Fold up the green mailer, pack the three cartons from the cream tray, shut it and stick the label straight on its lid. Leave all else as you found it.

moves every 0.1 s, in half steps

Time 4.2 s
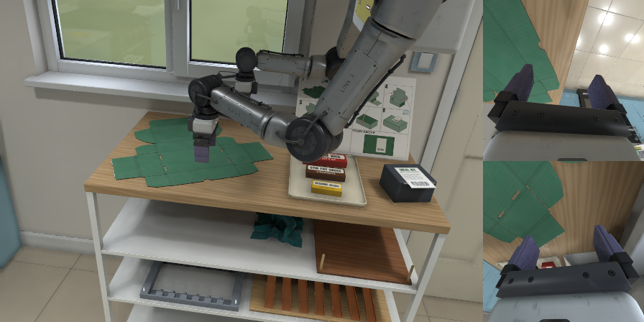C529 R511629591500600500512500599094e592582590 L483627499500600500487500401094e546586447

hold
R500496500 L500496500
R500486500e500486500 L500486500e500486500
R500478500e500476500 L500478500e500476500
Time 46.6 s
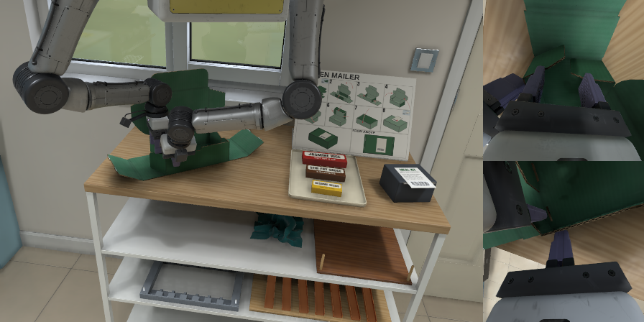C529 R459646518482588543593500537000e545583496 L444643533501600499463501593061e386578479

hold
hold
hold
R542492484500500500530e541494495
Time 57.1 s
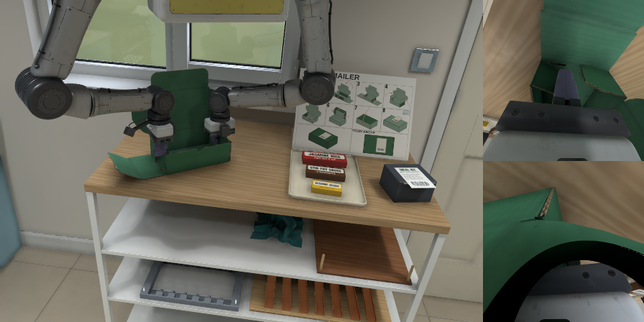C529 R491657564500600500587500550009e565586541 L444646527500600500449500586000e388578472

L432472475500466500500
L445472487500442500500
L455470494500432500500
L455470494500430500500
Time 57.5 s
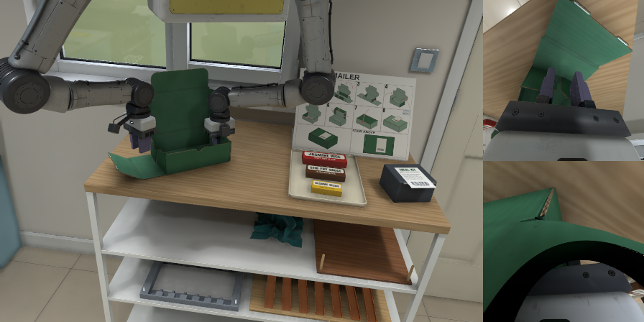C529 R491657564500600500587500550009e565586541 L431639524500600500421500562030e381571462

L455472494500430500500
L453476493500430500500
L448486486500430500500
L439498478500430500500
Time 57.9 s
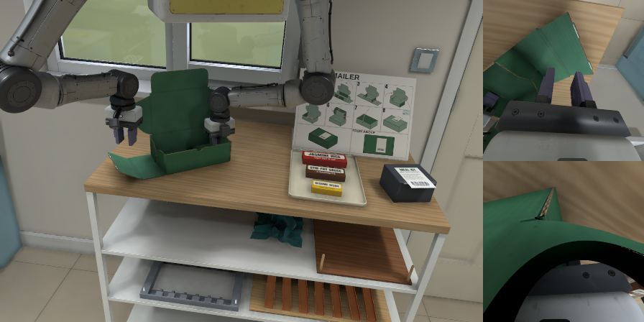C529 R491657564500600500587500550009e565586541 L420634522500600500401500513030e381567453

L433510466500430500500
L428524459500432500500
L434542461500438500500e504476461
L450556470500448500500
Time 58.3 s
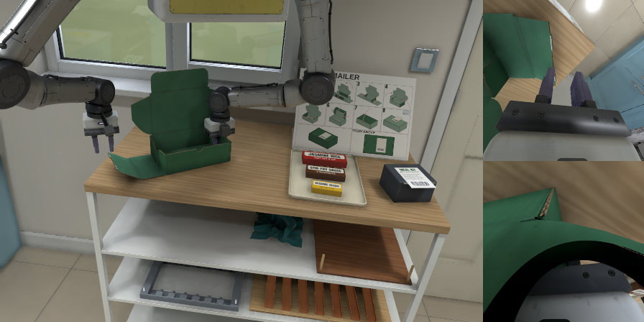C529 R491657564500600500587500550009e565585541 L405639514501600500407501462030e381561443

L476578485499470502500
L500590497
L505558504502500501500
L502518501
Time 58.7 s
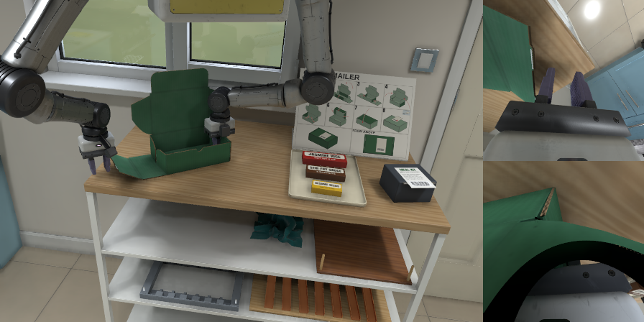C529 R491657564500600500587500550009e565585540 L403655512500600500413500450030e387566444

hold
hold
hold
hold
L516500509506500489500
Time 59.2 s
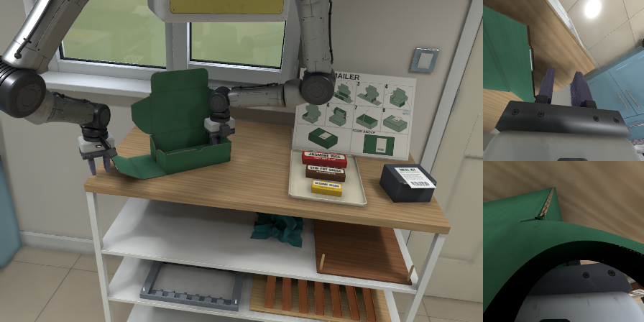C529 R491657564500600500587500550009e565585541 L402655512500600500413500450030e388566444

L531498518510500480500
L531488518511500478500
L527476515513500479500
L531466515514500478500
